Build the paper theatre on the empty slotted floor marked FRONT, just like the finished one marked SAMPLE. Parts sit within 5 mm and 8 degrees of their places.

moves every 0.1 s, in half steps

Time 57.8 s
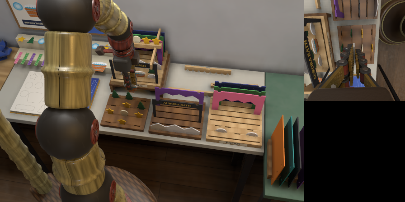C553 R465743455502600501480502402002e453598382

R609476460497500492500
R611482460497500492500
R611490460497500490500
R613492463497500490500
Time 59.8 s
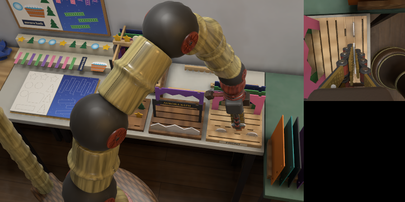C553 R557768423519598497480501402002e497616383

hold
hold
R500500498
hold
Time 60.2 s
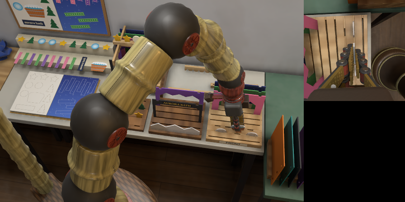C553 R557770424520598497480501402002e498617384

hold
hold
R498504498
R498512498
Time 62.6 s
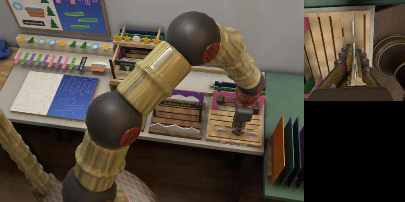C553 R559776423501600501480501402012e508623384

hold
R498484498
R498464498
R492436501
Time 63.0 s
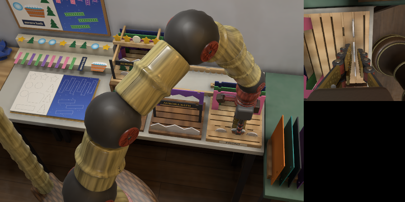C553 R559772423501600501480501402013e507621383

R479410508
R458402517
R435410527
R411428536
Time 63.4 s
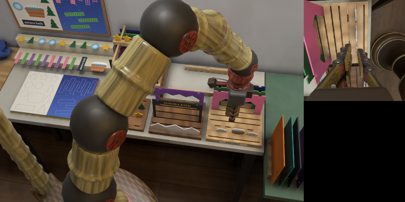C553 R549755427502600501480502402013e496610379

R400444543
R394460546
R390470546
R388476546502500502500
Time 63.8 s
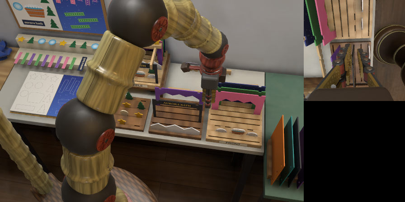C553 R528747437502600501480501402013e482603379

R388482546
R386488545
R386492545502500502500
R388494548
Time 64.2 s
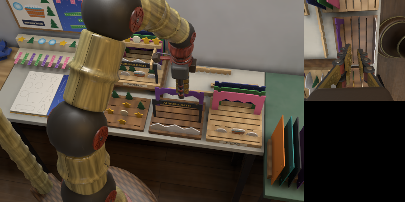C553 R509745446502600502480502402013e471601381

R388496548504500502500
R388502548
R386506545
R388512546
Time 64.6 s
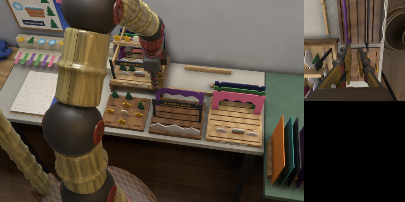C553 R484746457502600503480503402013e462601385

R388518546502500502500
R392532544
R396546543
R414558534502500502500
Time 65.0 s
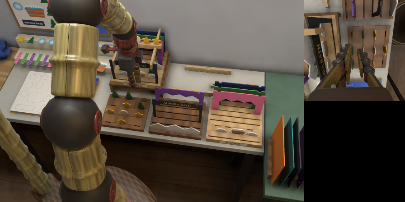C553 R465752465502600503480503402013e454605393

R439564523
R467558510
R486542502
R496522500
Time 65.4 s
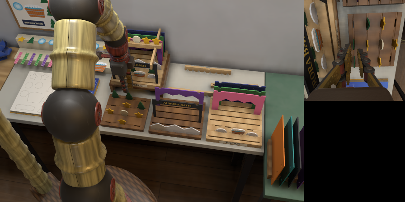C553 R456764469501600503480503402013e451611401

hold
hold
hold
R500508498
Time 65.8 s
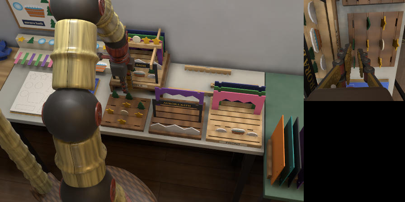C553 R456764469501600504480504402013e451612402

R502518500
R502530500
R502532502
R500530498
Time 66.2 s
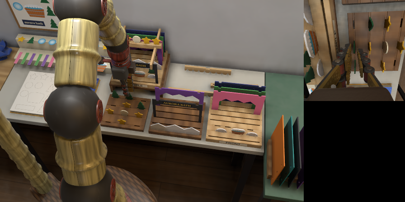C553 R457771470501600503480503402013e451616406

R500526498
R500518498
R500512496502500500487
R500506498
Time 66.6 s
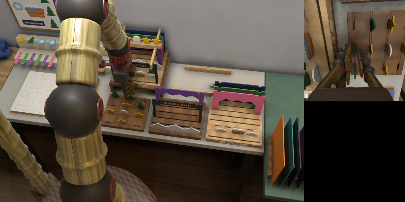C553 R457775470501600504480504402013e451618408

R500502498
hold
hold
hold
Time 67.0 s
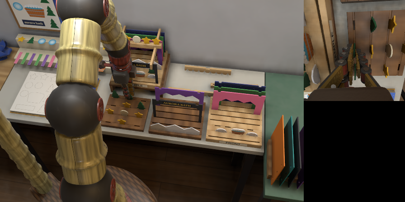C553 R457776470501600504480504402003e451619409

hold
hold
hold
hold
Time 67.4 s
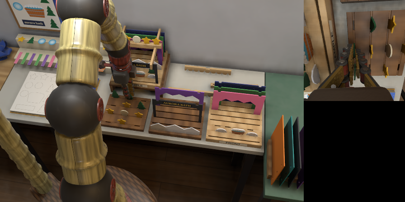C553 R457776470501600504480504402003e451619409

hold
R500484496
R500470496
R500448496
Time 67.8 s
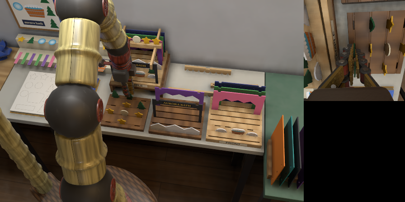C553 R457772470501600504480504402002e451617407

R505434494
R515410492
R530398485498500500500
R551396480
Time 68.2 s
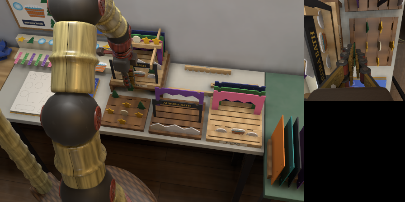C553 R460757469501600505480505402002e452608397

R569408474498500498500
R586428468
R599444463496500496500
R607464458495502493500
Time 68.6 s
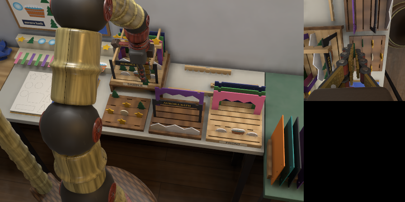C553 R478741462502600504480504402002e457600386

R612476456497502492500
R614490455497500492500
R614496455497500492500
R616504455495500491500
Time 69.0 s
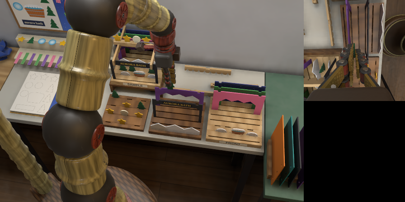C553 R500740453506600502480503402002e464599381

R614510457497500490500
R614516457497500490500
R614518455497500490500
R614520455495500489500
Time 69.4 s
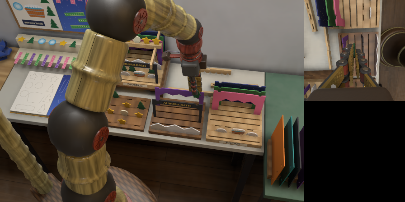C553 R523743445511599500480502402002e473601381

R612522456497500490500
R612526456497500490500
R610530456497500492500
R609536458497500492500
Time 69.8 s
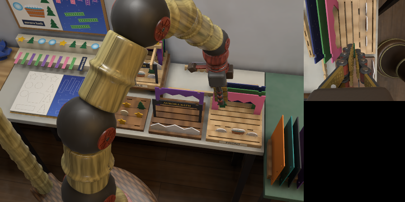C553 R545749437516599498480501402002e483605381

R607542458
R601552459499500494500
R595558463
R572564470
